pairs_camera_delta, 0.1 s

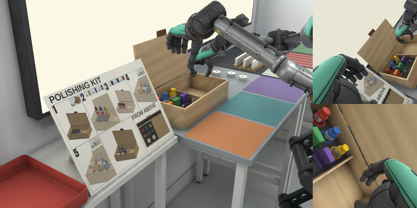R 188 -129 1478, 5 73 69, -96 -15 23, 37, tips 15 21 124, 24 73 126, 6 73 125, -10 40 66, -21 39 60. L 85 -135 1004, -11 70 71, 26 71 -66, 51, tips 15 -14 125, 21 -80 125, 4 -80 125, -12 -81 122, -28 -83 110. Base. Camera 1439, 0 -91 -42

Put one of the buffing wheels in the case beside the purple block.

R: position x=+35 y=-17 z=+33 rotation rx=-3.5 ry=-7.7 rz=-3.6 grip=+6 thumb thumb_x=+0 thumb_y=-5 thumb_z=+0 index index_x=+0 index_y=+4 index_z=+0 middle middle_x=+0 middle_y=+4 middle_z=+0 ring ring_x=+0 ring_y=+0 ring_z=+0 little little_x=+0 little_y=+0 little_z=+0 | L: position x=+0 y=+0 z=+0 grip=+1 thumb thumb_x=+0 thumb_y=+0 thumb_z=+0 index index_x=+0 index_y=+0 index_z=+0 middle middle_x=+0 middle_y=+0 middle_z=+0 ring ring_x=+0 ring_y=+0 ring_z=+0 little little_x=+0 little_y=+0 little_z=+0 | base forward=+0 left=+0 turn_left=+0.0
